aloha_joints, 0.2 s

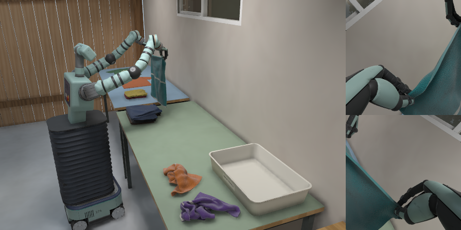R joints 109 40 -34 50 98 -103 49, 669 -133 494, 13 17 -98, 95 25 17, 0, tips 15 37 103, 18 50 104, 3 38 105. L joints 110 34 -31 49 93 -104 52, 668 99 494, 14 -17 -98, -95 26 -18, 1, tips 13 -30 105, 18 -43 106, 3 -44 105. Torso joints 227. Base. Camera -300 -2108 939, 43 82 -38, 88 -47 -3
[1.918, 0.591, -0.548, 0.852, 1.615, -1.817, 0.904, 0.01, 0.013, -0.030, 0.105, 0.018, -0.043, 0.106, 0.003, -0.044, 0.105, 1.896, 0.700, -0.595, 0.876, 1.707, -1.804, 0.859, 0.00, 0.015, 0.037, 0.103, 0.018, 0.050, 0.104, 0.003, 0.038, 0.105, 0.227, 0.000, 0.000, 0.000]

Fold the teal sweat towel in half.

[1.921, 0.589, -0.549, 0.849, 1.614, -1.817, 0.905, 0.00, 0.017, -0.064, 0.088, 0.015, -0.020, 0.093, 0.004, -0.035, 0.100, 1.895, 0.703, -0.593, 0.876, 1.709, -1.804, 0.857, 0.00, 0.017, 0.061, 0.089, 0.017, 0.037, 0.098, 0.005, 0.027, 0.098, 0.227, -0.002, -0.032, -0.006]
